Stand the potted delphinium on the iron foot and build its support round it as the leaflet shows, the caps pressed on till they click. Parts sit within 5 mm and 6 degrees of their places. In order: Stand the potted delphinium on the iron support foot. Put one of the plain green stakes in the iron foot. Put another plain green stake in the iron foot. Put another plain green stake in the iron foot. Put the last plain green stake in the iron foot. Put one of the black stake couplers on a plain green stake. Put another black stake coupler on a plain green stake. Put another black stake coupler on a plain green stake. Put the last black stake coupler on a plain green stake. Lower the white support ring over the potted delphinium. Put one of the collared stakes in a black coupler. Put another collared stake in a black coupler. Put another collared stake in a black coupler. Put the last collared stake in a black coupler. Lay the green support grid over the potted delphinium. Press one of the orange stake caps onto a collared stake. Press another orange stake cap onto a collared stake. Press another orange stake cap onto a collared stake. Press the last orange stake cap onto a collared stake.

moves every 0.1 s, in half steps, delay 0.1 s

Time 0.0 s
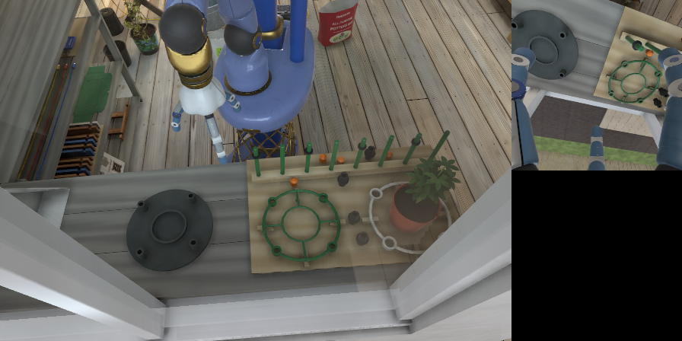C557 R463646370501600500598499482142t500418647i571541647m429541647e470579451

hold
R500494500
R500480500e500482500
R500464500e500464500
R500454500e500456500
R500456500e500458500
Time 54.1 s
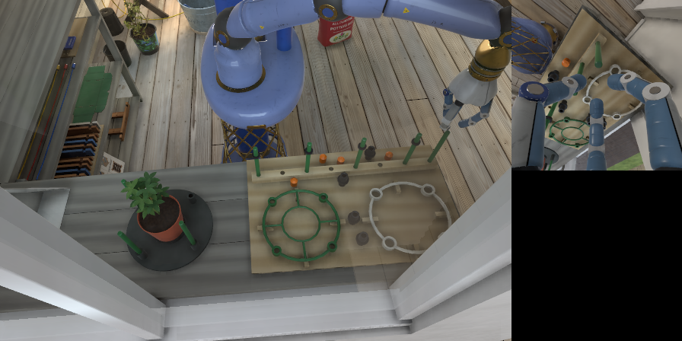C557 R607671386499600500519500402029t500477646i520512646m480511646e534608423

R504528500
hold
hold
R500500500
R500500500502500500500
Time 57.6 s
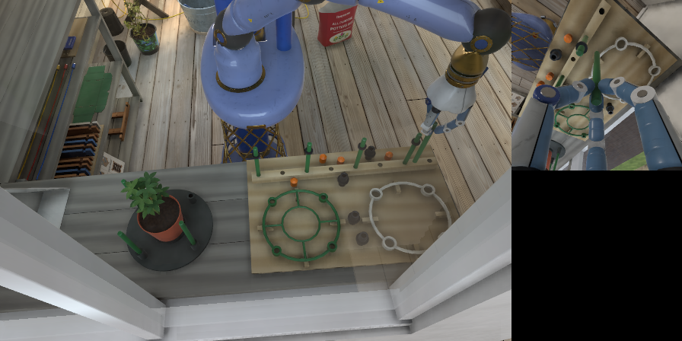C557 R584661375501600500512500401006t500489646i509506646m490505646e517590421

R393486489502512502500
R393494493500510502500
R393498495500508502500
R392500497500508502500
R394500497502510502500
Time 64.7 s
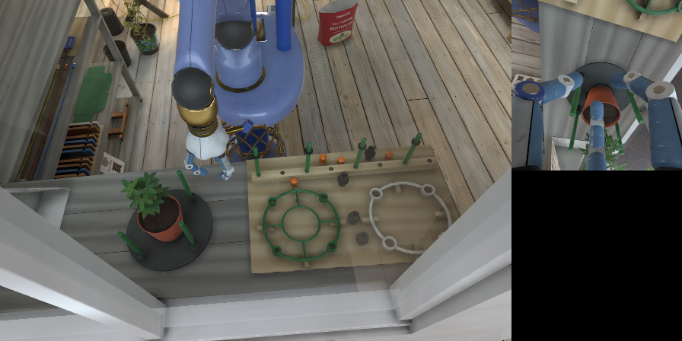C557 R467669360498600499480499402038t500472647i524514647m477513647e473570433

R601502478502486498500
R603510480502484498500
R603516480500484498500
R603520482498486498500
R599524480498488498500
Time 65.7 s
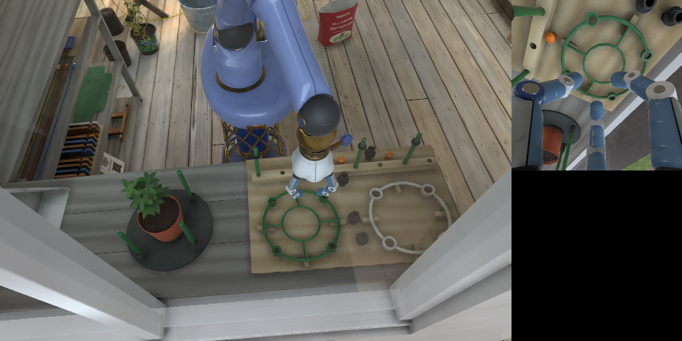C557 R522681349499600500507500400039t500472647i524514647m477513647e492582416

R589552482500488498500
R587556483500488498500
R581560483498488498500
R571564486498490498500
R548558491498494498500
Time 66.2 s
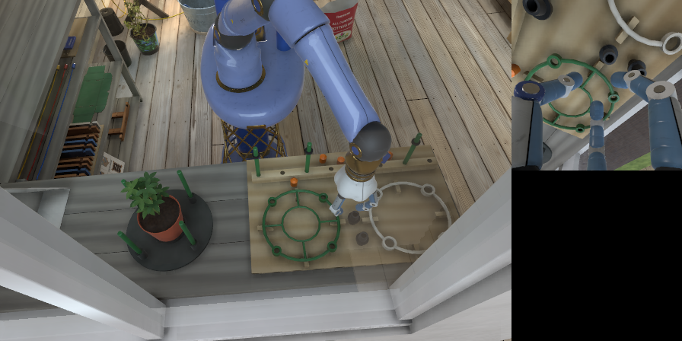C557 R544697345500600501517501402039t500472647i524514647m477513647e505596405

R526548494498496498500
R508526498
hold
R498500500500500500500
hold
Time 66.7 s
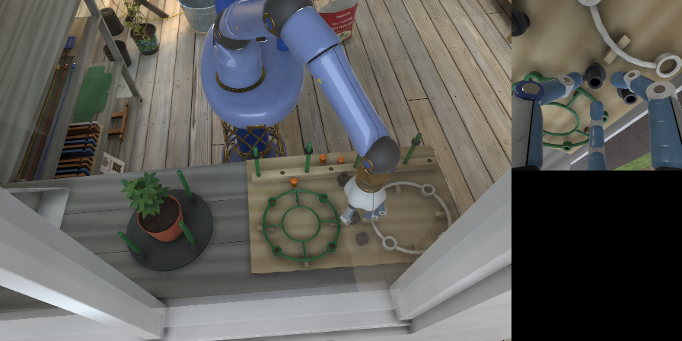C557 R548703344500600500519500402039t500472647i524514647m477513647e507601403

hold
R498514500t500504500i497499500m503498500
R498526502t500504499i496498499m504498499
R498530502t500507498i491495497m508495497
R498526502t500504500i497498500m503498500
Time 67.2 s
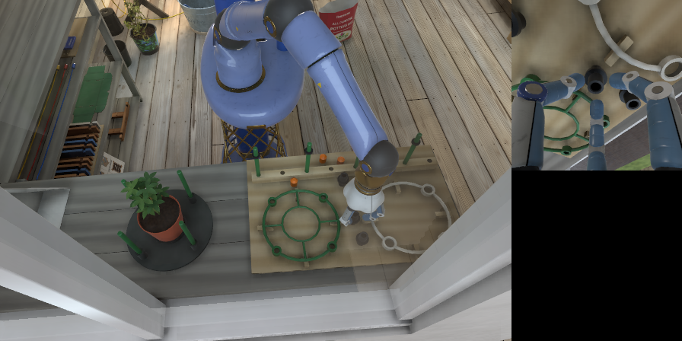C557 R547708345500600500519500402030t500477646i520512646m481511646e508603402

R500514500t500508501i494496501m506496501
R500504500t500503501i499499501m501500501
Rt500505498i493496497m506497497
Rt500502500i498499500m502499500
Rt500504500m503498501
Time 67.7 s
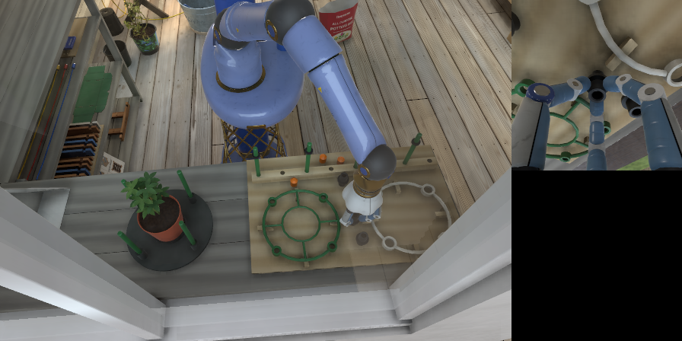C557 R547710345500600500519500402017t500483646i515508646m486508645e508603402

Rt500502499i497499499m502499499
R498496500t500506496i491495495m508495495
R494478498t500509495i487492492m512493492e486488501
R486456497i488493493
R465434492500498500500m511495494
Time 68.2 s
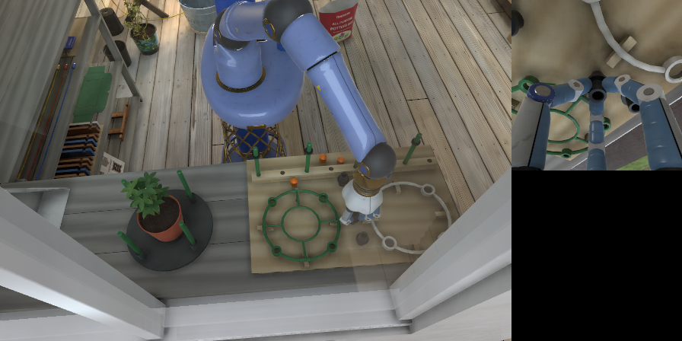C557 R546705344500600500519500402015t500485645i514508645m487507645e506601402

R445422489500496500500
R429418484
R421424485502498500500
R417434485502496500500
R409442486500496502500
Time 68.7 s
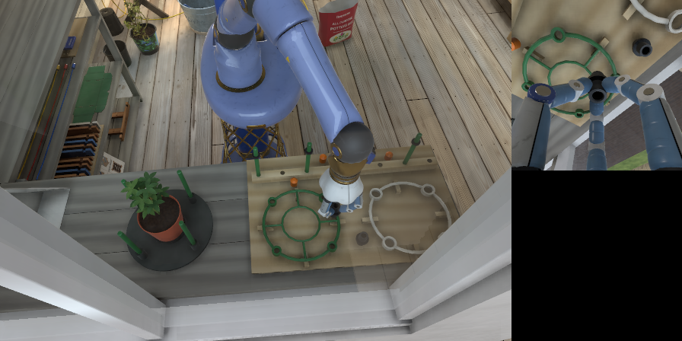C557 R528685340501600500522500402015t500485645i514508645m487507645e493589407

R403450486500496502500
R401460486
R397466486502496500500
R395470486
R395470488500496502500
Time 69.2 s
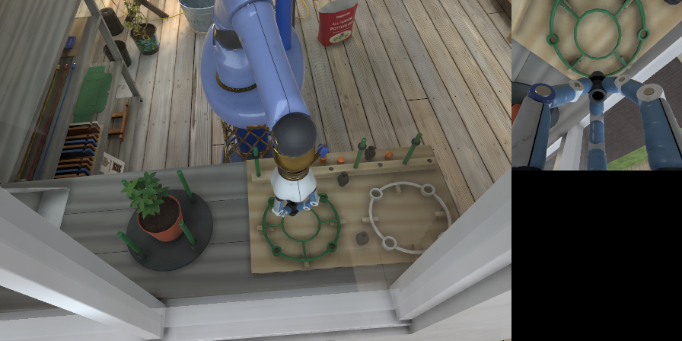C557 R500674337501600500526500403015t500485645i514508645m487507645e481583411

R393470487
R395470488500496502500
R395472486
R395472488500498500500
R395472488500498500500
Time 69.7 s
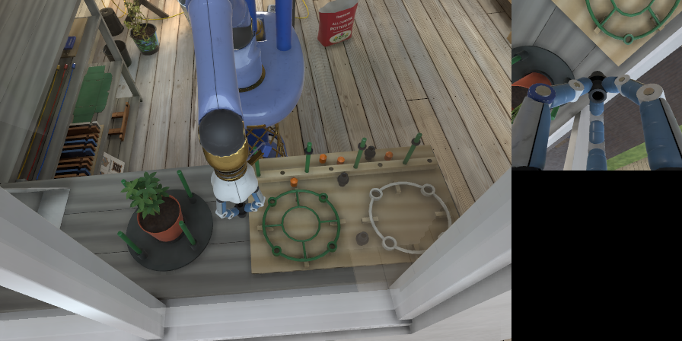C557 R472666333501600500528500404015t500485645i514508645m487507645e470582412

R395470488500496500500
R397472486
R397472486500498502500
R393470487500496502500
R395472488
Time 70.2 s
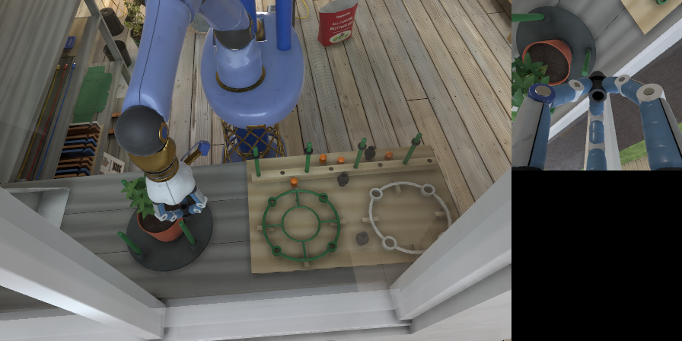C557 R443658329500600500532500405015t500485645i514508645m487507645e459586409

R395472488500496500500
R397474488t500507497m511496495
R395480488500496502500
R399508492500496502500
R412536495
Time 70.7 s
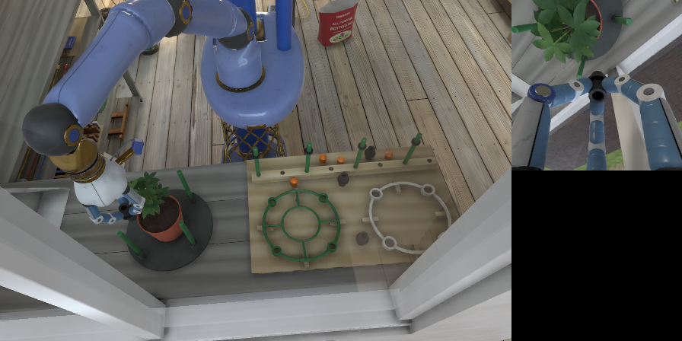C557 R415654327500600500535500406015t500485646i514508645m487508645e446598402

R440550498
R470550500
R490530501498498500500
hold
R500500500
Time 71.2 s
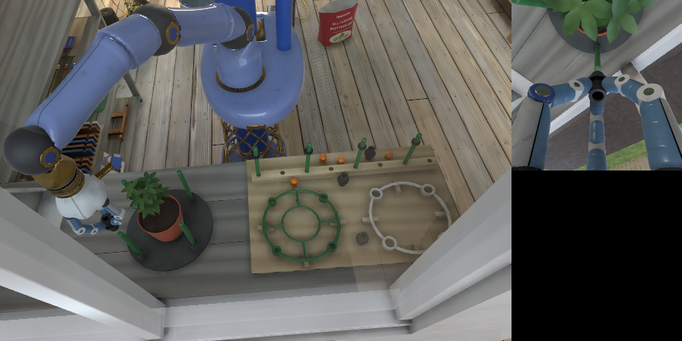C557 R407663327501600500536500407015t500485646i514508645m487508645e441603400

hold
R502502500
R500512500
R500526498502500500500
R500530496
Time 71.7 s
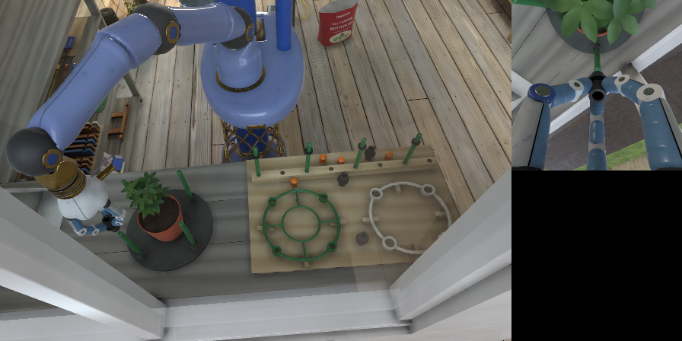C557 R407666326501600500536500407015t500485646i514508645m487508645e441603400

R500528498502500500500
R500522500
R500520500
R500522500
R500526500
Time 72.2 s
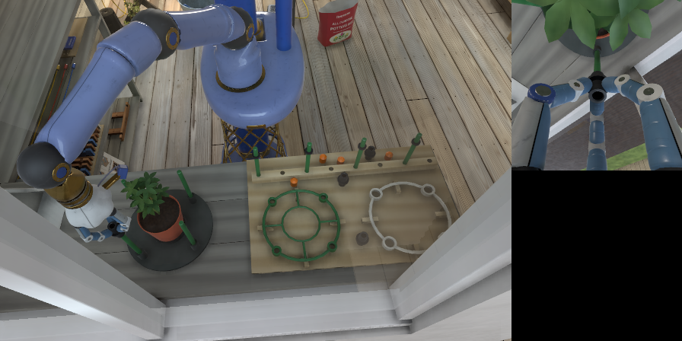C557 R407673326501600501536501407015t500485646i514508645m487508645e441605399

R500524500
R500518500
hold
R500504500
hold
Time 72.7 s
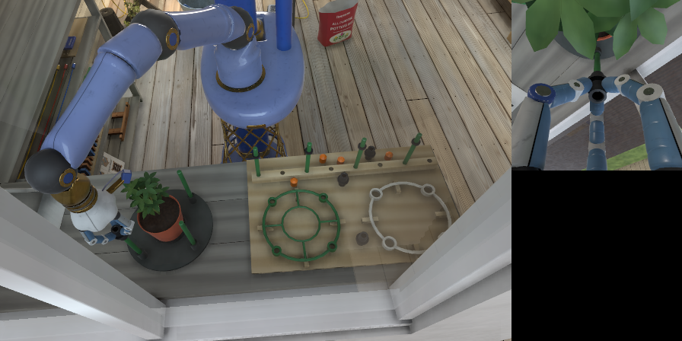C557 R407676326501600501536501407015t500485645i514508645m487508645e441605399

hold
Rt500506498i491496496m509497496
Rt500502499i497498499m503499499
Rt500499500i501500500m499500500
Rt500498500i501501500m499501500
Rt500498500i502501500m498501500
Rt500498500m498502500
Rt500497500i503502501m497502501
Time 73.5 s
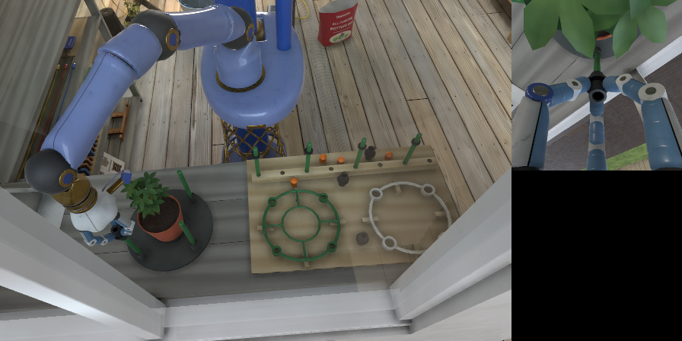C557 R407676326501600501536501407019t500482646i515508645m485508645e441605399

Rt500498500m497502501
Ri504502501m496502501
Rt500499500
R500496500t500497500i502501500m497501500
R500478500t500493501i504503501m495503501
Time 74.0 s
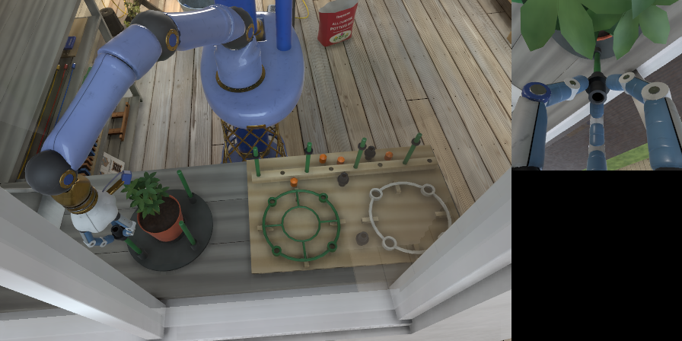C557 R407677326501600501536501407027t500479646i519511646m481511645e441606399

R504456500
R522436493500498500500i504502501
R543426485500496500500t500498500i502501500
R567428486502494500500m499501500
R584440495502494500500
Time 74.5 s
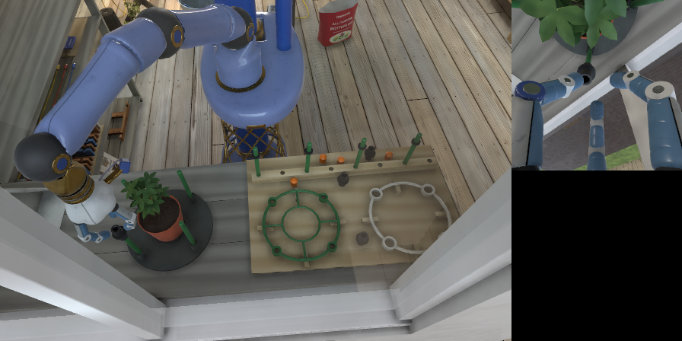C557 R415660324500600501539501408037t500473647i523513647m477513646e445603398

R597462508502492500500
R603482520502490498500
R604500528502492498500
R604510532502494500500
R604514534502494500500
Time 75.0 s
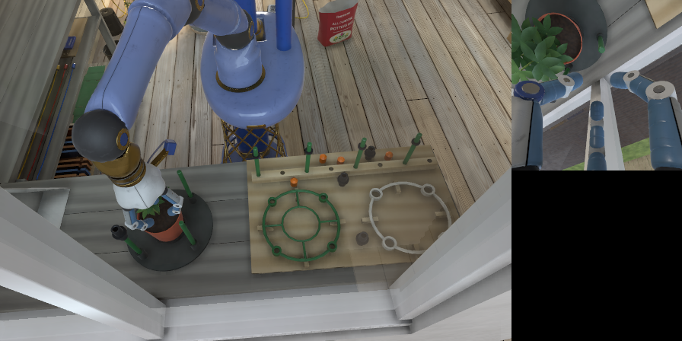C557 R443657329500600502545502411038t500473647i523513646m477514646e459588407

R602516534502494498500
R600516534502492498500
R602516534502492498500
R604516534502494500500
R602516534502494500500
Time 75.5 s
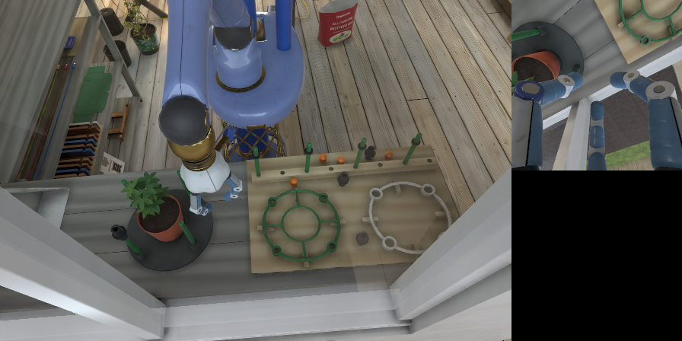C557 R470661338500600503550503414038t500473647i523513646m477514646e469580415

R602516534502494498500
R602518534502494498500
R602520534502492500500
R600522536502492500500
R599528538502492498500
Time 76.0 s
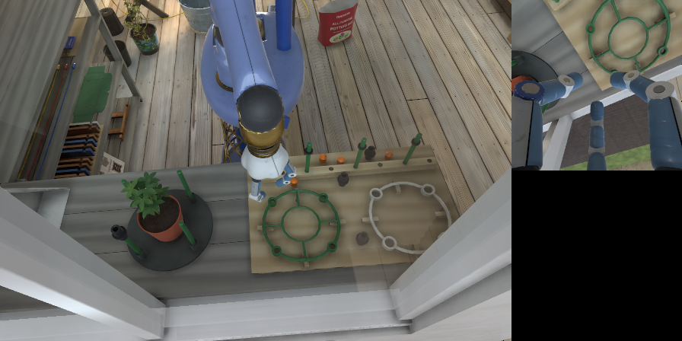C557 R498667348500600505556504417038t500473647i523513646m477514646e478577419

R595534540502492498500
R589542541502494500500
R589548545500494498500
R583552545500494498500
R579558545502494498500
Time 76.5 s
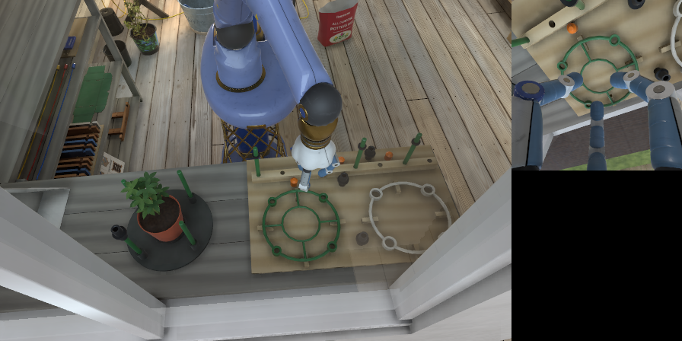C557 R522678359500600506561504421038t500473647i523513646m477514646e487578419

R575562545502494498500
R573566548500494498500
R569566548500494500500
R563566544500494500500
R544558531500496498500
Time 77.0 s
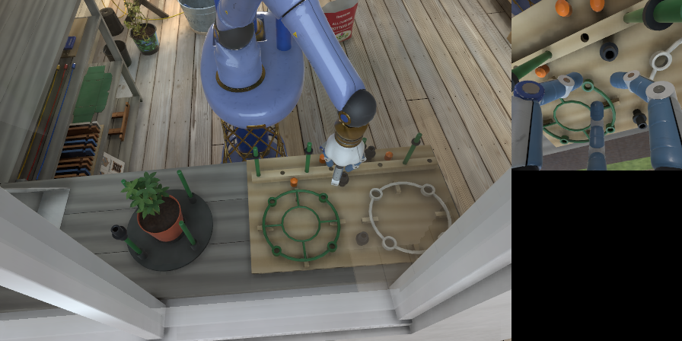C557 R542696372500600507565505424038t500473647i523513646m477514646e498584415

R523546519
R508526507
hold
R500500500
hold
R500502500t500503500i498499500m502499500
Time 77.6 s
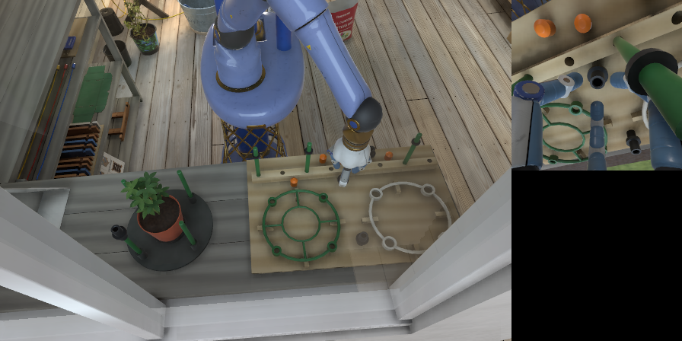C557 R545703374500600507566505425038t500473647i523513646m477514646e500587413

R500514500t500502499i497499499m502498499
R500528498t500506498i493496497m507496497
R502532498502498500500t500504500i497498500m503498500
R502526500t500508501i494496501m506496501
R500516500t500509501i493496502m507496502
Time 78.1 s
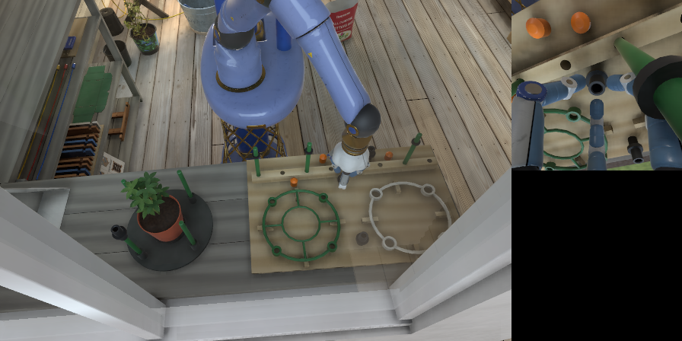C557 R545709374500600508566505425027t500478646i518510645m481511645e502590410

Rt500504500i497498500m504498500
Rt500504498i494497497m506497497
Rt500508496i489494494m510494494
R498496500t500511495i486492492m513492492
R494478498
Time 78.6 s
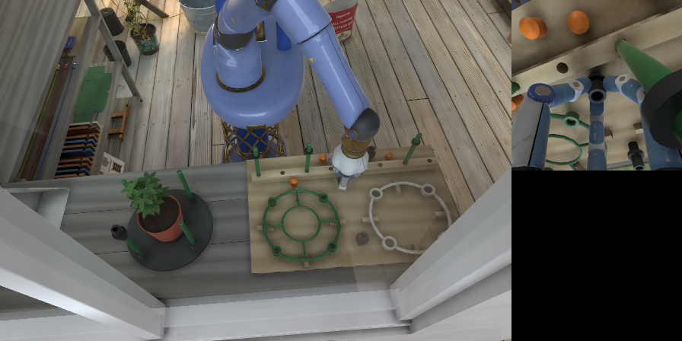C557 R545710374501600507566505425017t500485646i515508646m485509646e502590410

R488456495t500509496
R473432486m511494494
R458416477
R448408473
R444408473
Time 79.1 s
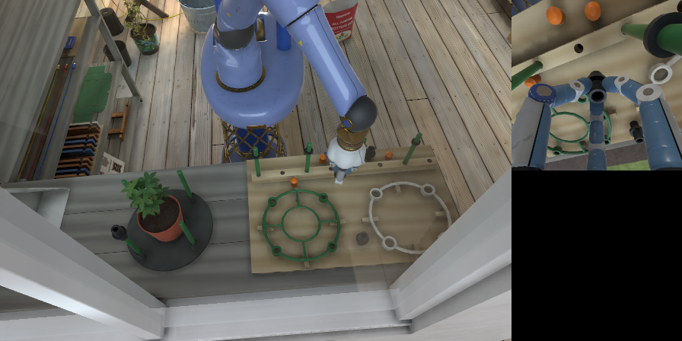C557 R538694370501600507566505425015t500485646i514508646m486508645e493582417

R438412474
R431418478
R421426481
R413434485
R405446488
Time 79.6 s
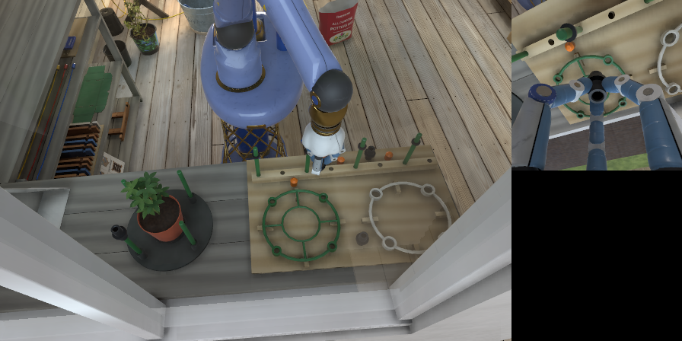C557 R520672364501600507566504425015t500485646i514508646m486508645e482574426

R399456492
R396466496t500510495i488492493m510493495
R394476501
R392482503
R392482503
